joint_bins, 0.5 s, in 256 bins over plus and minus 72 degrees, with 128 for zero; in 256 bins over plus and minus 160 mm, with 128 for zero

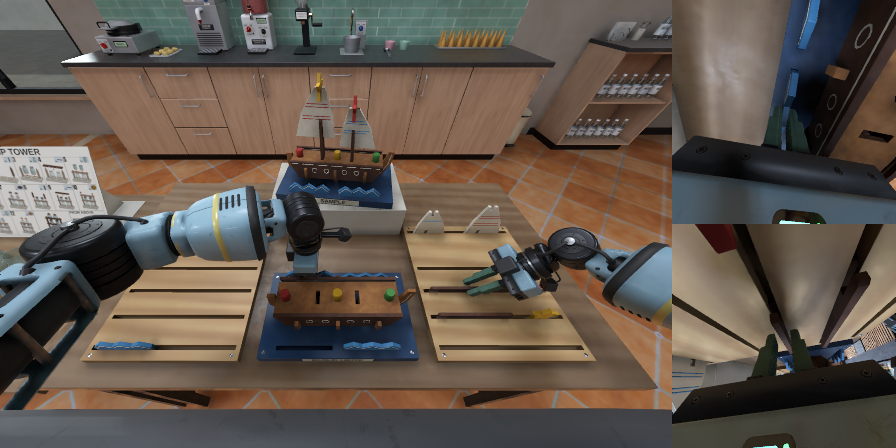R joints 70 69 -67 91 -63 63 -86, 454 -337 21, 1 65 -76, -100 0 -1, 20. L joints 97 21 -90 92 74 -85 -18, 484 64 31, 0 1 -100, -100 0 0, 7. Torso joints 435. Base. Head 0 47. Camera 178 0 546, 68 0 -73, 0 -100 0

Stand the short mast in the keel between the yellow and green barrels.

128 127 128 127 128 129 128 0 127 128 127 127 127 129 127 0 128 128 128 128 128 128
